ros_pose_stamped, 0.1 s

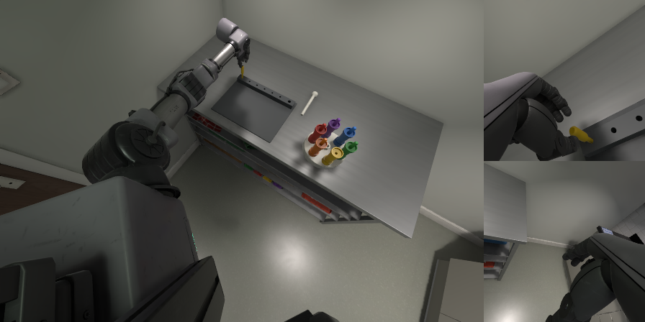R 486 -386 1225, 0 0 -100, 100 0 0, 96, tips 15 -12 123, 26 105 124, 5 106 125, -16 106 122, -40 102 103. L 475 793 993, 0 0 -100, -76 -65 0, 30, tips 15 -24 124, 22 -69 125, 5 -69 126, -11 -40 66, -27 -38 59. Base. Head 69 69. Camera 180 52 1613, 13 34 -93, 93 -36 0
right_pose: {position: {x: 0.4857, y: -0.3861, z: 1.2252}, orientation: {x: 0.707, y: 0.707, z: 0.000, w: 0.000}}
right_gripper: {position: 0.0960}
right_thumb: {thumb_x: 0.0150, thumb_y: -0.0121, thumb_z: 0.1231}
right_index: {index_x: 0.0259, index_y: 0.1054, index_z: 0.1244}
right_middle: {middle_x: 0.0050, middle_y: 0.1063, middle_z: 0.1253}
right_ring: {ring_x: -0.0161, ring_y: 0.1062, ring_z: 0.1217}
right_little: {little_x: -0.0397, little_y: 0.1020, little_z: 0.1032}
left_pose: {position: {x: 0.4746, y: 0.7929, z: 0.9933}, orientation: {x: -0.909, y: 0.417, z: 0.001, w: 0.000}}
left_gripper: {position: 0.0298}
left_thumb: {thumb_x: 0.0149, thumb_y: -0.0242, thumb_z: 0.1244}
left_index: {index_x: 0.0225, index_y: -0.0691, index_z: 0.1251}
left_middle: {middle_x: 0.0050, middle_y: -0.0690, middle_z: 0.1257}
left_ring: {ring_x: -0.0113, ring_y: -0.0398, ring_z: 0.0657}
left_little: {little_x: -0.0271, little_y: -0.0376, little_z: 0.0591}
base: {forward: 0.0000, left: 0.0000, turn_left: 0.000}
head: {pan: 1.199, tilt: 1.199}

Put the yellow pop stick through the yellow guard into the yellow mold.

right_pose: {position: {x: 0.4858, y: -0.3860, z: 1.2253}, orientation: {x: 0.707, y: 0.707, z: 0.000, w: 0.000}}
left_pose: {position: {x: 0.4755, y: 0.7925, z: 0.9743}, orientation: {x: -0.909, y: 0.417, z: 0.000, w: -0.001}}
left_gripper: {position: 0.0275}
left_thumb: {thumb_x: 0.0149, thumb_y: -0.0262, thumb_z: 0.1244}
left_index: {index_x: 0.0222, index_y: -0.0690, index_z: 0.1250}
left_middle: {middle_x: 0.0050, middle_y: -0.0660, middle_z: 0.1257}
left_ring: {ring_x: -0.0113, ring_y: -0.0398, ring_z: 0.0658}
left_little: {little_x: -0.0271, little_y: -0.0377, little_z: 0.0593}
base: {forward: 0.0001, left: -0.0002, turn_left: 0.000}
